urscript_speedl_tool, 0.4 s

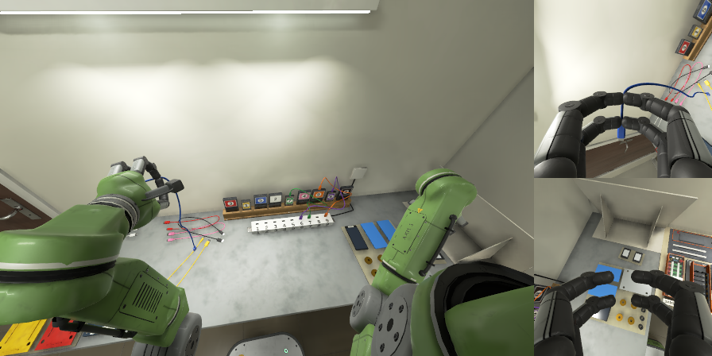R 534 482 327, 59 77 26, 41 0 -91, 21, tips 18 -18 131, 18 18 131, -18 18 131, -18 -18 131. L -256 274 278, -28 42 86, 26 90 -36, 0, tips 19 6 131, 18 -6 131, -18 -9 131, -18 6 131. Base. Camera 807, 0 69 72, 100 0 0

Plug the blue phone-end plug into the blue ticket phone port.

speedl(in_tool([0.000, 0.001, -0.001, 0.00, 0.00, 0.00]), a=5) # right
rq_move(213) # right
set_thumb([0.000, 0.000, 0.000]) # right
set_index([0.000, 0.000, 0.000]) # right
set_middle([0.000, 0.000, 0.000]) # right
set_ring([0.000, 0.000, 0.000]) # right
speedl(in_tool([0.215, 0.015, 0.013, -0.13, 0.75, 0.78]), a=5) # left
rq_move(255) # left
set_thumb([0.000, 0.000, 0.000]) # left
set_index([0.000, 0.000, 0.000]) # left
set_middle([0.000, 0.000, 0.000]) # left
set_ring([0.000, 0.000, 0.000]) # left
set_base([0.000, 0.000, 0.000])
